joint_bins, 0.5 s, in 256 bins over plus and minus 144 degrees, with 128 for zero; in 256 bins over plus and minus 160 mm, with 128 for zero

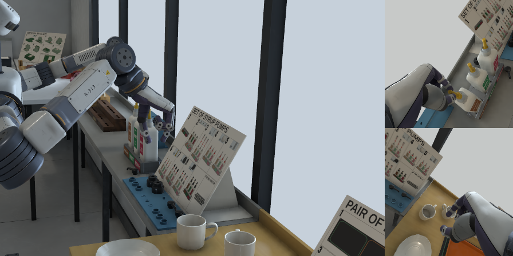R joints 113 92 -77 119 90 -89 27, 420 -424 312, 0 1 -100, 100 0 0, 11, tips 15 28 124, 15 65 125, 7 43 74, -10 40 66, -22 39 59. L joints 85 63 -62 79 97 -80 -16, 602 387 249, -5 -5 -100, -84 54 2, 0, tips 16 -37 124, 17 -56 125, 7 -45 63, -10 -43 56, -22 -42 51. Torso joints 626. Base. Camera 37 -1600 659, 36 90 -25, 93 -37 4

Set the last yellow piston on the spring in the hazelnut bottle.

128 128 128 128 128 128 128 31 128 128 128 128 128 128 128 128 128 128 128 128 128 128 128 128 128 128 128 128 128 128 0 128 128 128 128 128 128 128 128 128 128 128 128 128 128 128 128 128 128 128
